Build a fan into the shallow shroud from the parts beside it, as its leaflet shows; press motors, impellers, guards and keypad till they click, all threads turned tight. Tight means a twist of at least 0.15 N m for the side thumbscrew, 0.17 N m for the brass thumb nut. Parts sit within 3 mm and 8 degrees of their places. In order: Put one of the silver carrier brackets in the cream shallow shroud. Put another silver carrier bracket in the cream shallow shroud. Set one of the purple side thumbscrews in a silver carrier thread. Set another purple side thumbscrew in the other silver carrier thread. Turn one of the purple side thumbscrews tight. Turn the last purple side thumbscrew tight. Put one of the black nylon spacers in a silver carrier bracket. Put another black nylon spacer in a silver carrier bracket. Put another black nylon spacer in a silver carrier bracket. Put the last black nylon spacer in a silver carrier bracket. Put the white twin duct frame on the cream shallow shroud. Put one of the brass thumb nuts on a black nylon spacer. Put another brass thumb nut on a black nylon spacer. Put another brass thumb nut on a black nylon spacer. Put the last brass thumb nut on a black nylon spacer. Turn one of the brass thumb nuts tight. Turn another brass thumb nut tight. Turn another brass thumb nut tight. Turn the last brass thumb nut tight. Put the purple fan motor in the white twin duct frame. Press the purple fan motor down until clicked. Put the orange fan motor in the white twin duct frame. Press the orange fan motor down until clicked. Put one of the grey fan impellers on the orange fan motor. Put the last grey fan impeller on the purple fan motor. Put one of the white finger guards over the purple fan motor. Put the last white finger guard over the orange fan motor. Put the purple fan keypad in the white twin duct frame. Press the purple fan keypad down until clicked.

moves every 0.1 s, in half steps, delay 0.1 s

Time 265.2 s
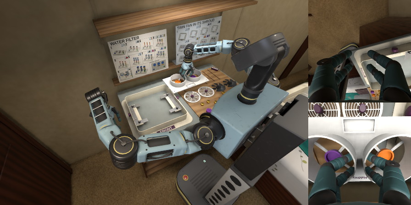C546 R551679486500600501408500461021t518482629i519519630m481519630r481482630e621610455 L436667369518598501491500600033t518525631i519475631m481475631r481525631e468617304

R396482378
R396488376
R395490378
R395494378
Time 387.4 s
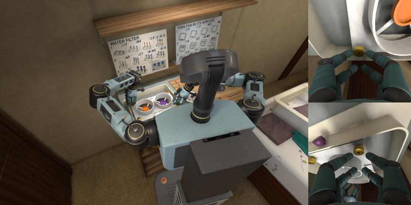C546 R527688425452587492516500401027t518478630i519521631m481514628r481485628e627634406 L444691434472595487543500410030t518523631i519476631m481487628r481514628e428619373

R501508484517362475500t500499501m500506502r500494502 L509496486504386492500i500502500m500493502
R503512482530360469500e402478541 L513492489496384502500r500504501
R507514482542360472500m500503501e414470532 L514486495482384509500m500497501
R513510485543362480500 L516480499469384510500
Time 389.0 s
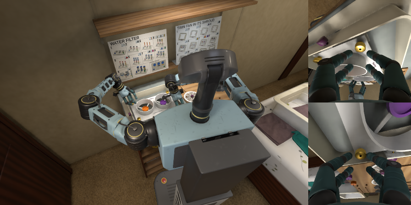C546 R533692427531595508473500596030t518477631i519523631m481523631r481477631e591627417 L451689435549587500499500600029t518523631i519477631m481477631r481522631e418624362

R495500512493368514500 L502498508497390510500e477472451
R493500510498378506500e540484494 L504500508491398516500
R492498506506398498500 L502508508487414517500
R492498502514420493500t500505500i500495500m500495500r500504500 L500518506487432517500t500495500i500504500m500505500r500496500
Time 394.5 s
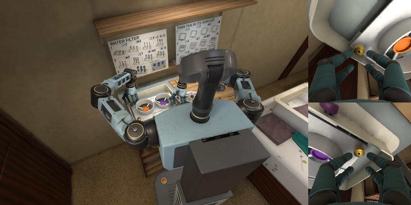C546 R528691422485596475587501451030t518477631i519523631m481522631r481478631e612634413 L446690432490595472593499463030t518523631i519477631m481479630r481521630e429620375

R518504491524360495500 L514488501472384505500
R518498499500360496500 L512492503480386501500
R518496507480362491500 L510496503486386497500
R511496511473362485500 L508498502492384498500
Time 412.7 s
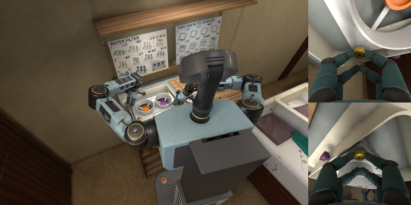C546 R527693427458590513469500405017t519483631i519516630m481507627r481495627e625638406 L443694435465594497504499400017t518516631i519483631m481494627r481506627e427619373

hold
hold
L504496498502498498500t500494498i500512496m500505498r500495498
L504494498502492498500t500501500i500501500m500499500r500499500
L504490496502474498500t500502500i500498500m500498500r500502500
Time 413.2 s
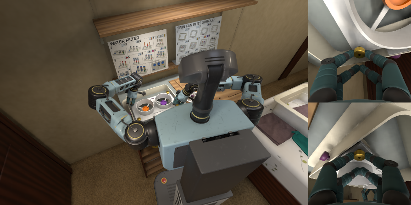C546 R527693427458590513469500405017t519483631i519516630m481507627r481495627e626638406 L443693435465594497504499400018t518517631i519483631m481494627r481506627e427619372

L504488494502454498500t500504500i500496500m500496500r500504500
L503488490504428494500t500505499i500494499m500491501r500510501e511500511
L503492488507408488500t500505500i500495500m500489503r500512503e506504506
L505494484509388486500t500502500i500498500m500489503r500511503e498506498
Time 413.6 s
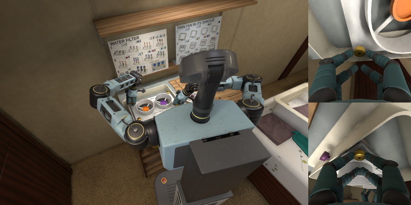C546 R527693427458590514469500405017t519483631i519516630m481507627r481495627e625638406 L444692434469595489533500405028t518522631i519478631m481488628r481512628e428619373

L507494484509376488500m500492502r500508502e496508496
L511490489498370500500m500495501
L514486493484370509500
L518484499471370511500
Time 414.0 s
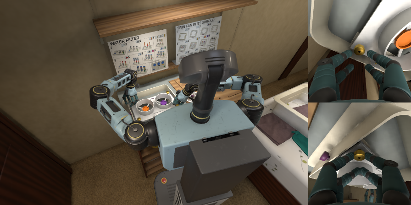C546 R527693427458590514469500405017t519483631i519516630m481507627r481495627e626638406 L446691432487596476587499450031t518523631i519477631m481479631r481521631e428620374

L518486501468370506500
L514490503472368501500r500501500
L510494503480370497500m500499500
L508496502490376497500
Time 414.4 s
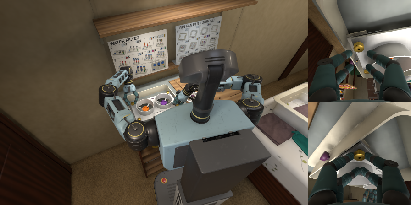C546 R527693427458590513469500405017t519483631i519517630m481507627r481495627e625638406 L449689432511590457597500525030t518523631i519477631m481478631r481522631e435624380

L508498502496384500500e452500459
L508502500500402500500e448492455
L506506500502422502500t500496500i500505500m500504500r500496500e456492460
L504520500502450502500
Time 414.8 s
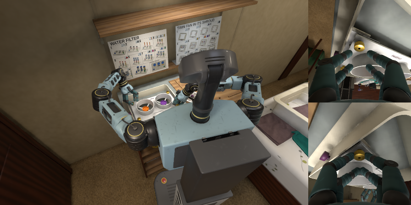C546 R527693427458590514469500405017t519483631i519517630m481507627r481495627e626638406 L451689433536589471562500578030t518523631i519477631m481477631r481523631e429625375

L502528500502472502500t500496500i500505500m500504500
L500524500502490500500t500496500i500505500m500504500r500496500
L500514498500504500500t500496500i500500501m500504500r500496500
L500504496500524498500t501500500i500502499m500500501r500501500
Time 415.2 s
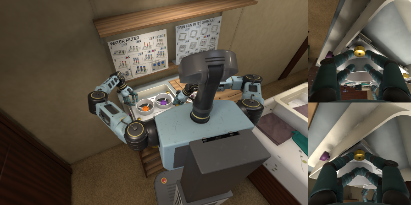C546 R527693427458590514469500405017t519483631i519517630m481507627r481495627e626638406 L451693434540589478548500588022t518518631i519481632m481482631r481518631e425626371

L500500494498544498500t500496499i500510497m500506498r500494498
L496498494498570498500t500491496i500518492m500514494r500486494
L494498494498592498500t500487494i500522490m500519491r500481492
L494498494502610500500i500520491m500514493r500486494
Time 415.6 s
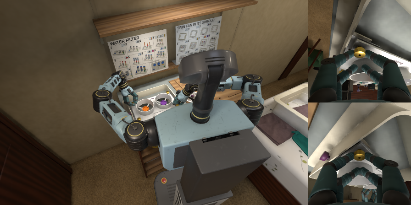C546 R527693427458590514469500405017t519483631i519517630m481507627r481495627e625638406 L450693433533588467570500571018t519517630i519483631m481491628r481509628e429627375

L492498494508622502500t500487495i500521491m500509496
L492498494518628505500
L490500493526630503500i500522491
L488500495534630496500e460462468
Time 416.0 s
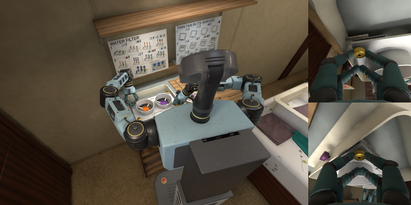C546 R527693427458590514469500405017t519483631i519517630m481507627r481495627e625638406 L448693432504591458600500510018t519516630i519483631m481494626r481506626e436627380

L486502497535628490500
L488500501523624489500
L490498505508616496500
L494496508498600504500
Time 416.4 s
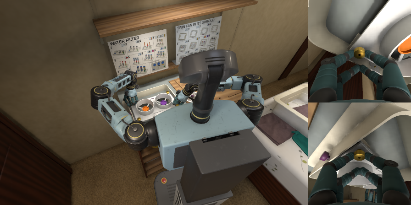C546 R527693427458590514469500405017t519483631i519516630m481507627r481495627e626638406 L445694432484597479580500440018t519516630i519483631m481494627r481506626e429621374

L498496508494582508500
L502496506496552506500
hold
hold
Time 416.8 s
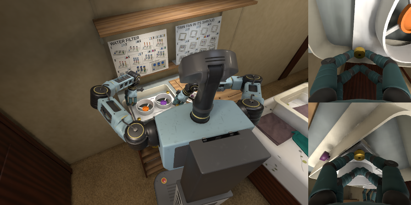C546 R527693427458590514469500405017t519483631i519517630m481507627r481495627e625638406 L444694434473595485547500412017t519516630i519483631m481494627r481506626e428620374

L504498500500502500500
hold
hold
R500486498500498502500t500507498i500489496m500495498r500504498 L502494498t500493498i500511496m500504498r500496498
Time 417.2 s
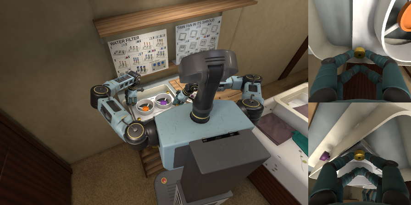C546 R527693427458590514469500405017t519483631i519517630m481507627r481495627e625638406 L444694434473595486545500411017t519517630i519483631m481494627r481506626e429620374

R500474496500492502500t500499500i500499500m500501500r500501500 L502490498t500499500i500499500m500499500r500499500
R500470496502474506500t500498500i500502500m500502500r500498500 L502488498502494498500t500502500i500498500m500498500r500502500
R502476492501454510500t500496500i500504500m500504500r500496500 L502488498502490498500t500504500i500496500m500496500r500504500
R502488492501426510500t500495500i500506500m500508501r500490502 L502492496502486496500r500504500
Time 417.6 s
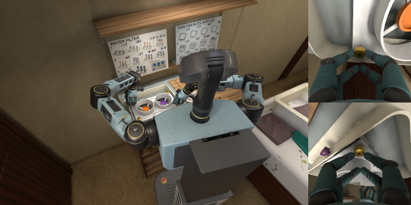C546 R527690426455589510477500403020t519481631i519517631m481509628r481494627e626637406 L444693434473595486546500411022t519519630i519481631m481492627r481508627e429620374

R503494490500402506500m500510503r500487503 L502496496502482496500t500503500i500497500m500497500
R501498490502382496500m500510503r500488503 L502498496502478496500t500501500m500491502r500508502
R501502488507368486500m500507502r500491502e426496540 L500498496502476496500t500501500m500490503r500510503
R501508486517362475500m500505501e405482547 L500496494502476496500i500499500m500490504r500510504
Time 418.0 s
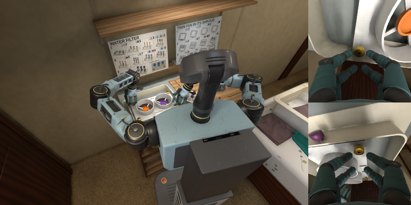C546 R527689424456588484533500406030t519477631i519523631m481519630r481481630e625638407 L444692433477596484556500417028t519522630i519478631m481486628r481513628e428620374

R503512482530360469500r500497501 L500496494504474496500t500501501
R507512482542360472500 L500496494504474496500m500496502r500504502
R511510483543362480500 L502496494504474496500
R517506489533362490500r500499500 L504498494502476498500m500498500r500502500
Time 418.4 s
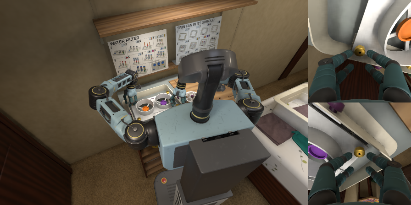C546 R529691422489597477592501460030t519477631i519523631m481522631r481478631e610635413 L444692433481597483567500426030t519523631i519477631m481479631r481521631e427620373

R518502495514362497500 L504498494502476498500
R518498503490360495500 L504500496502476500500
R516496509475360489500 L502500496502474500500
R511498513473360483500 L502500496500474500500
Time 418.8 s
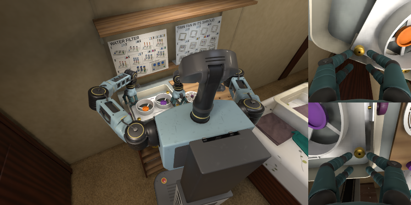C546 R532691422509598482592499539030t519477631i519523631m481522631r481477631e603633415 L445692432485597482577500437030t519523631i519477631m481477631r481523631e427620372

R509502513481360483500 L502498496498474500500
R507504512491360489500 L504498496498476502500
R505504510498360494500 L506496496496476502500
R505502512500360500500 L506496496494474504500
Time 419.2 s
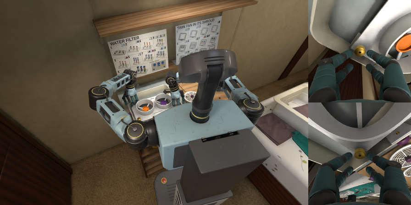C546 R534692424531594488534500594030t519477631i519523631m481522631r481477631e592631416 L445692432487597479586500449030t519523631i519477631m481477631r481523631e427621373

R501498512500360504500 L506496498494474504500e517498515
R499496514497362512500 L506498498494474504500
R497498514493362516500 L506498498492476504500
R495500512493368512500 L506500498492478504500
